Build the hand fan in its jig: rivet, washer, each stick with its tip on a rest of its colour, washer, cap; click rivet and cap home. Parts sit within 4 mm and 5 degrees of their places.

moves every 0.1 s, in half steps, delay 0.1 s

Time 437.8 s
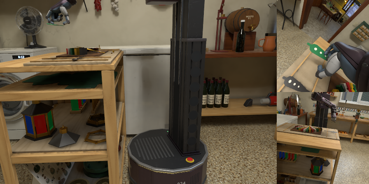C516 R410484489500599486400499493025t513514591i513565591m505536562r491533556l482532550e444416560

hold
hold
hold
hold
B501505501
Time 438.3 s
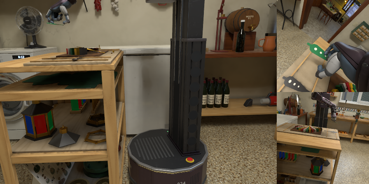C516 R410484489501599486400499493025t513514591i513565591m505536562r491533556l482532550e444416560

B503518503
B506533505
B508546507
B509554508
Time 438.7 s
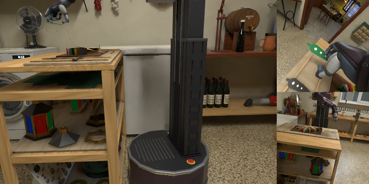C516 R411484476501599486400499491025t513514591i513565591m505536562r491533556l482532550e444416546

B510557509
B509553508
B508544507
B505531504
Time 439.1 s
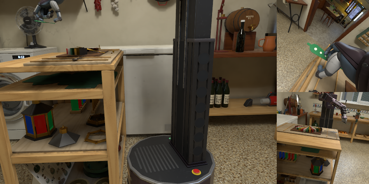C516 R414485449501599487401500489025t513514591i513565591m505536562r491533556l482532550e444416522

B503514502
hold
hold
hold
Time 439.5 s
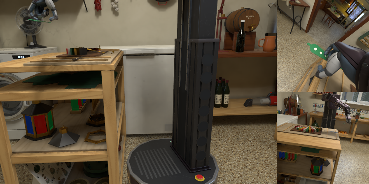C516 R414484446501599486401499489025t513514591i513565591m505536562r491533556l482532550e444416518

hold
hold
hold
Ri499500501
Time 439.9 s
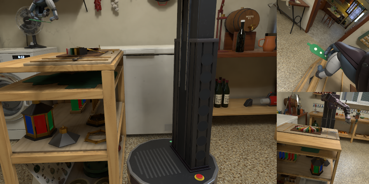C516 R414484445501599486401499489025t513514591i513565591m505536562r491533556l482532550e445416518

hold
hold
hold
Ri500500499
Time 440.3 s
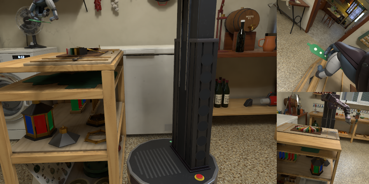C516 R414484446501599486401499489025t513514591i513565592m505536562r491533556l482532550e445416518

B500500493
B500500480
B500500463
B500500448
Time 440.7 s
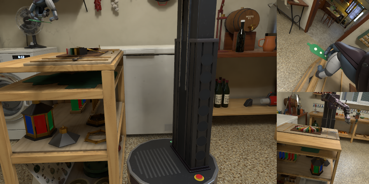C516 R412484450501599486400499492025t513514591i513565591m505536562r491533556l482532550e445416523

B500500437
Ri500499500 B500500431
B500500430
B500500433
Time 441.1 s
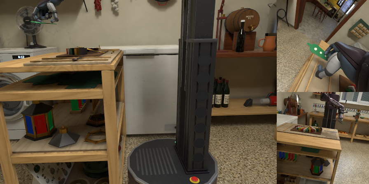C516 R403484479498599486401499513024t513514591i513565591m505536562r491533556l482532550e450416542

B500500442
B500500456
B500500471
B500500487
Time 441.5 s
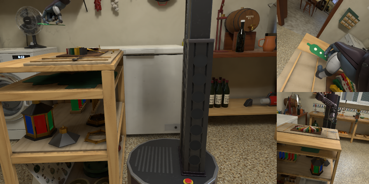C516 R401484499496599487404500527024t513514591i513564591m505536562r491533556l482532550e456416555

Ri500501500
hold
hold
hold
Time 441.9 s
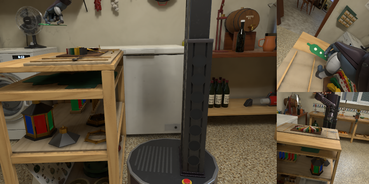C516 R400484500496599487404500527025t513514591i513565591m505536562r491533556l482532550e456416555

hold
R506500496500498498500
R510506491498494498500
R517522485498488494500
R523538483498484492500
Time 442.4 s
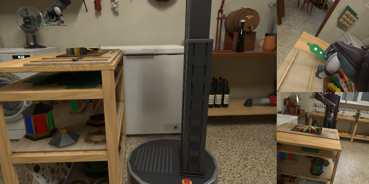C516 R401485499497599486403501525025t513514591i513565591m505536562r491533556l482532550e456417555

R531554476497480488500
R534564472495478486500
R536572470495476484500
R536572470495476486500
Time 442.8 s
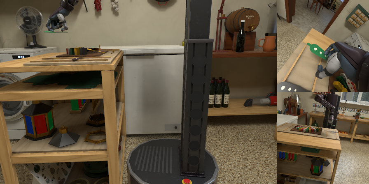C516 R407496494507598484401509512025t513514591i513565591m505536562r491533556l482532550e457425554

R532572472497476486500e509560487
R529570476497480488500i499499500e513568489
R521570483500486492500e517574487
R515566487500490496500e521574491
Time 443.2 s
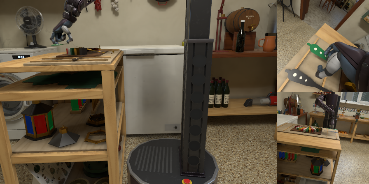C516 R413510490519597484402518497024t513514591i513565591m505536562r491533556l482532550e459437552

R510550493e519560491
R506534498e516540495
R502516500500500500500
hold
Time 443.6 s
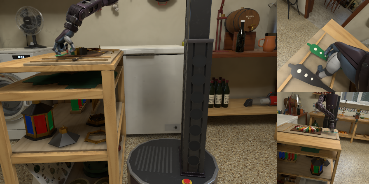C516 R415519489520597485402520494024t513514591i513565592m505536562r491533556l482532550e462446550

hold
hold
R500506500i499501500
R500514500e508518498
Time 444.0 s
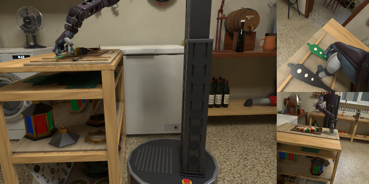C516 R415520489520597485402520494025t513514591i513565592m505536562r491533556l482532550e462446550

R502516498e510524497
R502512498e510520499
R502508500500502500500i500500499e508516500
Re506512500
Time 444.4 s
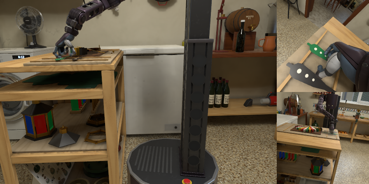C516 R415522489520597485402520494025t513514591i513565591m505536562r491533556l482532550e464450550

R502502500
hold
hold
R500500498t500495500i499505501
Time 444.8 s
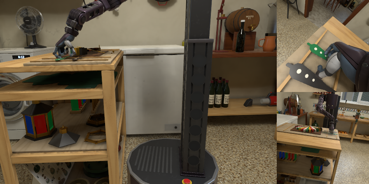C516 R415523489520597484402520495025t513514591i513565591m505536562r491533556l482532550e464451550

R498500498i499506501e506508500
R496500498i499507501e506512498
Re508514500
R496502498i499505501
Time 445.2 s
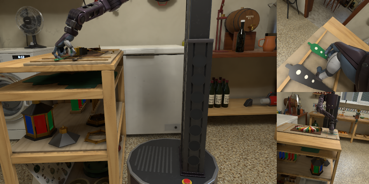C516 R414522488520597484402520494031t513509591i513569590m505536562r491533556l482532550e465453549

Ri499505501
R496500498e506510498
R496500498e508514498
Ri499505502
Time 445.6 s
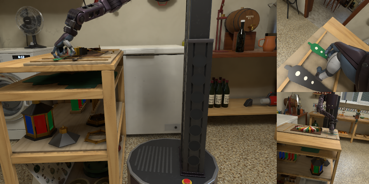C516 R413522488520597484402520495032t513509591i513570590m505536562r491533556l482532550e466454549

hold
hold
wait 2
R500500500t500504500i500501501
R500496500t500503500i500498500m500500499r500501499
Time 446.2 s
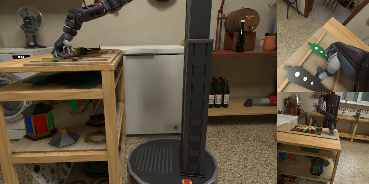C516 R413522488520597484402520494031t513509591i513570591m505536562r491533556l482532550e466455549

R500492500i500497500m500500498r500500498l500501499
R502488498t500502499i500496500m500500497r500500497l501501498
R502484498t500502499
R502484500t500502499i500497500m500500498l500500498
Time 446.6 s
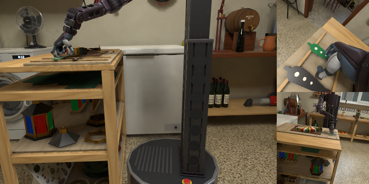C516 R413521488520597484402520495026t513512591i513566591m505536560r492534553l482533548e466454550

Rt500502500m500500498r500501498l500500499
R502496498i500498500
Rt500500501i500501500m500500504r500501503l500500501
Rt500499500r500500504
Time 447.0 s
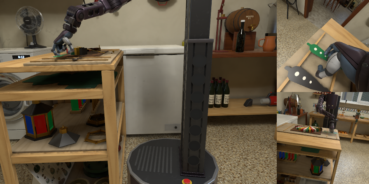C516 R413519489520597484402520495023t513514591i513564591m505536559r492534552l482533547e465453550

Rr500499503
Rl500500501
Ri500500501l500500501
R502494500
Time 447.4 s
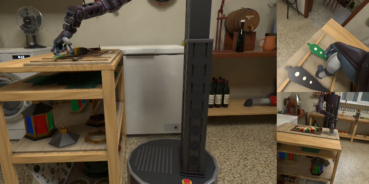C516 R413519489520597484402520495025t513514590i513565591m505536563r492534555l482533548e465453550

R502486500l501500501
R506472502500498500500
R514456507500496500500
R529446520500494500500l500500501
